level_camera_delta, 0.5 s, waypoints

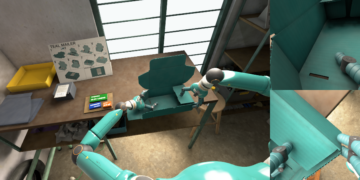R 267 664 534, -26 94 21, 72 33 -61, 75, tips 0 -47 146, 12 45 146, -12 47 147. L 64 718 600, 81 29 51, 44 25 -86, 67, tips 0 43 145, 12 -42 146, -12 -42 147. Base. Camera 1562, -5 72 69, 100 7 0

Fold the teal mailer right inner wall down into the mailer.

R501525510474519472485t500511499i500490500m500491500 L500514500501500503503t500506501i500507500m500500500 B500500500
